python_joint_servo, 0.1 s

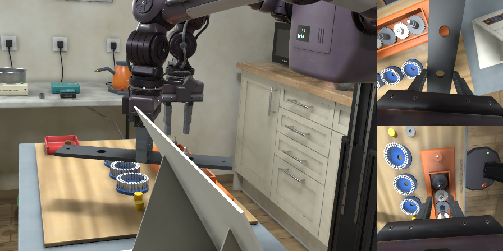R joints 103 18 -112 98 -70 9 79, 463 -45 130, 0 0 -100, -100 1 0, 37. L joints 102 18 -117 68 -72 18 117, 591 135 137, 0 0 -100, 41 91 0, 60. Torso joints 787. Base. Camera 828 1040 435, -33 -91 -25, -94 33 5
right.servo_j([1.798, 0.316, -1.958, 1.702, -1.225, 0.165, 1.387])
right.gripper.move(0.037)
left.servo_j([1.773, 0.308, -2.043, 1.190, -1.255, 0.320, 2.034])
left.gripper.move(0.060)
torso.move(0.787)
base.move(0.000, 0.000, 0.000)

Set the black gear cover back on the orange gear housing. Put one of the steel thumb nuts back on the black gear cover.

right.servo_j([1.827, 0.374, -1.962, 1.736, -1.235, 0.180, 1.359])
right.gripper.move(0.040)
left.servo_j([1.779, 0.325, -1.997, 1.346, -1.262, 0.263, 2.096])
left.gripper.move(0.049)
